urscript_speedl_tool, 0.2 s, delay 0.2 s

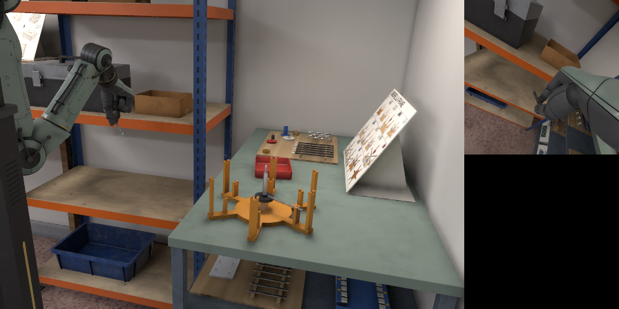R -396 323 1291, -11 99 7, 31 -4 95, 0, tips 20 46 148, 22 66 150, 8 54 76, -13 51 67. Base. Camera 470, 1 32 95, 100 -3 0

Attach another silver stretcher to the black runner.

speedl(in_tool([0.000, 0.000, 0.000, 0.00, 0.00, 0.00]), a=5)
rq_move(255)
set_thumb([0.000, 0.000, 0.000])
set_index([0.000, 0.000, 0.000])
set_middle([0.000, 0.000, 0.000])
set_ring([0.000, 0.000, 0.000])
set_base([-0.137, -0.006, 0.47])
